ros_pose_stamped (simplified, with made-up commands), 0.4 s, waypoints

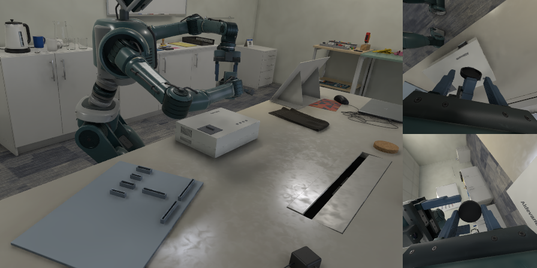R 469 -55 220, 2 98 -19, -1 -19 -98, 50. L 467 -47 240, -1 -19 -98, 100 -1 0, 66. Base. Camera 181 -1443 578, 13 91 -40, 99 -11 7
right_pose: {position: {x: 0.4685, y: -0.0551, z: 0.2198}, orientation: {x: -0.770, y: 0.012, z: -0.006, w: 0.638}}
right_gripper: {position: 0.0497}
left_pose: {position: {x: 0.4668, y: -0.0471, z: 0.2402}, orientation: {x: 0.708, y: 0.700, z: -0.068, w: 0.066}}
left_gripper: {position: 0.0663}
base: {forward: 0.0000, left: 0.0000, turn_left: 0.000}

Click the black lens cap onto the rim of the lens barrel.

right_pose: {position: {x: 0.4681, y: -0.0554, z: 0.2195}, orientation: {x: -0.770, y: 0.012, z: -0.006, w: 0.638}}
right_gripper: {position: 0.0437}
left_pose: {position: {x: 0.4671, y: -0.0502, z: 0.2227}, orientation: {x: 0.708, y: 0.699, z: -0.069, w: 0.066}}
